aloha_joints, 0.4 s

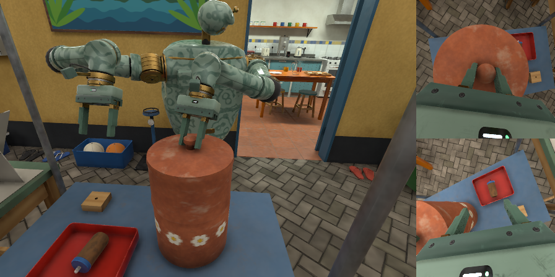R joints 142 81 -121 124 110 -103 106, 450 -412 387, 41 -18 -89, -50 -86 -5, 79. L joints 89 -12 -66 69 87 -104 -115, 541 -173 369, 38 -31 -87, -65 -76 -1, 37. Torso joints 316. Base. Camera 1029 -272 628, -86 26 -44, 28 96 2
[1.549, -0.206, -1.155, 1.211, 1.512, -1.809, -2.003, 0.34, 2.475, 1.407, -2.118, 2.172, 1.921, -1.801, 1.843, 0.71, 0.316, 0.000, 0.000, 0.000]

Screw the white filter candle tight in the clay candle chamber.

[1.546, -0.205, -1.157, 1.213, 1.510, -1.807, -2.003, 0.68, 2.475, 1.407, -2.117, 2.172, 1.921, -1.801, 1.843, 0.71, 0.316, 0.000, 0.000, 0.000]
